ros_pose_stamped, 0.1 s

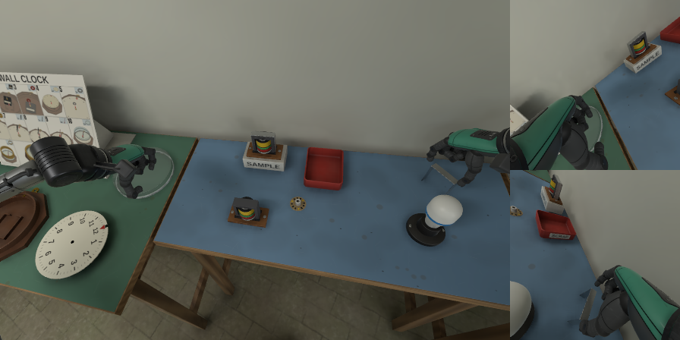R 497 -585 79, 0 1 -100, 92 38 1, 46, tips 15 5 125, 15 88 126, 6 43 74, -10 40 66, -21 39 59. L 538 122 131, -1 0 -100, -96 29 1, 31, tips 16 -15 108, 16 -79 108, 6 -44 75, -10 -40 66, -21 -39 60. Base. Camera 152 -158 617, 61 3 -79, -8 -99 -10
right_pose: {position: {x: 0.4972, y: -0.5850, z: 0.0793}, orientation: {x: -0.556, y: -0.831, z: -0.004, w: 0.000}}
right_gripper: {position: 0.0464}
right_thumb: {thumb_x: 0.0148, thumb_y: 0.0046, thumb_z: 0.1247}
right_index: {index_x: 0.0153, index_y: 0.0884, index_z: 0.1257}
right_middle: {middle_x: 0.0061, middle_y: 0.0435, middle_z: 0.0737}
right_ring: {ring_x: -0.0099, ring_y: 0.0403, ring_z: 0.0655}
right_little: {little_x: -0.0211, little_y: 0.0390, little_z: 0.0589}
left_pose: {position: {x: 0.5375, y: 0.1216, z: 0.1306}, orientation: {x: 0.596, y: -0.803, z: -0.003, w: 0.003}}
left_gripper: {position: 0.0313}
left_thumb: {thumb_x: 0.0158, thumb_y: -0.0150, thumb_z: 0.1075}
left_index: {index_x: 0.0159, index_y: -0.0787, index_z: 0.1082}
left_middle: {middle_x: 0.0062, middle_y: -0.0439, middle_z: 0.0747}
left_ring: {ring_x: -0.0100, ring_y: -0.0403, ring_z: 0.0658}
left_little: {little_x: -0.0211, little_y: -0.0392, little_z: 0.0596}
base: {forward: 0.0000, left: 0.0000, turn_left: 0.000}

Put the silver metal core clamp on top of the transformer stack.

right_pose: {position: {x: 0.4970, y: -0.5865, z: 0.0659}, orientation: {x: -0.556, y: -0.831, z: -0.004, w: -0.001}}
right_gripper: {position: 0.0431}
right_thumb: {thumb_x: 0.0148, thumb_y: 0.0076, thumb_z: 0.1247}
right_index: {index_x: 0.0153, index_y: 0.0843, index_z: 0.1257}
right_middle: {middle_x: 0.0060, middle_y: 0.0435, middle_z: 0.0750}
right_ring: {ring_x: -0.0099, ring_y: 0.0395, ring_z: 0.0660}
right_little: {little_x: -0.0206, little_y: 0.0390, little_z: 0.0594}
left_gripper: {position: 0.0312}
left_thumb: {thumb_x: 0.0153, thumb_y: -0.0148, thumb_z: 0.1076}
left_index: {index_x: 0.0153, index_y: -0.0786, index_z: 0.1089}
left_middle: {middle_x: 0.0061, middle_y: -0.0438, middle_z: 0.0746}
left_ring: {ring_x: -0.0100, ring_y: -0.0403, ring_z: 0.0660}
left_little: {little_x: -0.0208, little_y: -0.0392, little_z: 0.0595}
base: {forward: 0.0000, left: -0.0001, turn_left: 0.000}
